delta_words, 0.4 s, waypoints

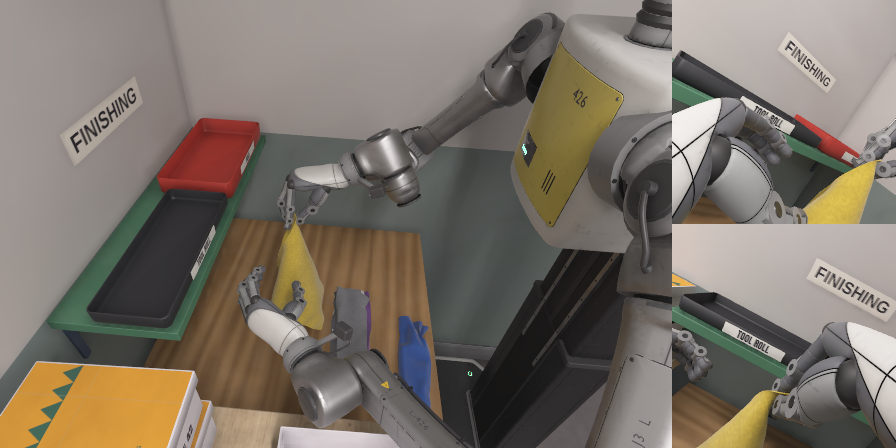R -69 514 581, -38 91 -16, -92 -38 6, 0, tips 18 46 135, 25 55 136, 6 50 133, -11 51 131. L -86 566 471, 1 22 98, 95 29 -7, 55, tips 13 -16 134, 25 -87 135, 6 -87 136, -11 -87 132. Base. Camera 885, 3 66 75, 100 -4 0

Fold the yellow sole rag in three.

R right 0t503521491i497488495m501499500r500500500 L near 1 open 1t500499500i500500500m500500500r500500500 B500500500
